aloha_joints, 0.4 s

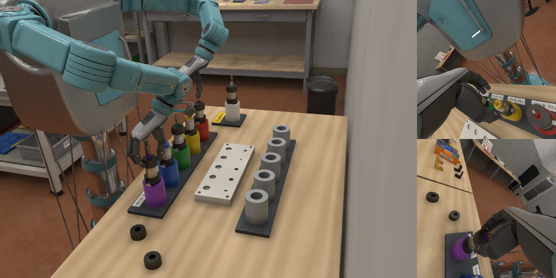R joints 84 26 -113 101 97 -98 -150, 324 -195 155, 0 0 -100, -71 -71 0, 33, tips 16 23 124, 24 71 125, 6 71 125. L joints 83 42 -99 106 116 -67 -79, 323 121 215, 0 1 -100, 69 73 1, 52, tips 15 -14 124, 24 -80 125, 6 -80 125. Torso joints 477. Base. Camera 805 -1008 702, -31 83 -47, 95 32 -6
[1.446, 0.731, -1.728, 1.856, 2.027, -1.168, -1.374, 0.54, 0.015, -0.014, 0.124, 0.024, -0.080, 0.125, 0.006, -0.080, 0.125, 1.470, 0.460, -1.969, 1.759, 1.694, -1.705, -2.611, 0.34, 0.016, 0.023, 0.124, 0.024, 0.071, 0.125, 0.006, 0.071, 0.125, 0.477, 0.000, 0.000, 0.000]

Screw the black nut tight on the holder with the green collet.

[1.499, 0.839, -1.809, 2.124, 1.627, -0.750, -0.482, 0.54, 0.015, -0.013, 0.124, 0.024, -0.079, 0.125, 0.006, -0.080, 0.125, 1.469, 0.460, -1.969, 1.761, 1.693, -1.702, -2.610, 0.19, 0.017, 0.052, 0.114, 0.022, 0.055, 0.121, 0.006, 0.057, 0.120, 0.477, 0.000, 0.000, 0.000]
